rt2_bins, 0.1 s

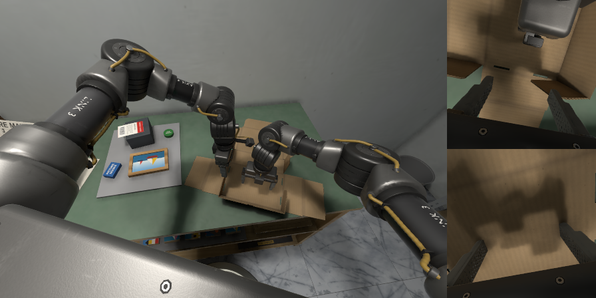R 509 -22 815, 0 0 -100, 0 -100 0, 106. L 510 109 904, 0 -8 -100, -100 0 0, 81. Base. Head 15 52. Camera 119 19 1515, 60 16 -79, 26 -97 0

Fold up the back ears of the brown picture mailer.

0 128 128 128 128 128 128 9 140 128 132 129 128 128 28 128 128 128 128 128
